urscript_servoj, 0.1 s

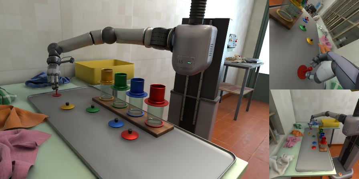R joints 103 76 48 48 -24 -71 -97, 441 -515 50, 4 5 -100, 66 75 6, 24, tips 13 21 104, 20 57 105, 6 58 105, -8 34 55. Torso joints 752. Base. Camera 910 288 327, -78 -55 -30, -59 81 6
servoj([1.7944, 1.3294, 0.8463, 0.8330, -0.4258, -1.2341, -1.6928])
rq_move(180)
set_thumb([0.013, 0.021, 0.104])
set_index([0.020, 0.057, 0.105])
set_middle([0.006, 0.058, 0.105])
set_ring([-0.008, 0.034, 0.055])
set_torso([0.752])
set_base([0.000, 0.000, 0.0000])

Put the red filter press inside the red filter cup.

servoj([1.7885, 1.3279, 0.8465, 0.8316, -0.4210, -1.2317, -1.6967])
rq_move(209)
set_thumb([0.013, 0.026, 0.104])
set_index([0.020, 0.052, 0.105])
set_middle([0.005, 0.053, 0.105])
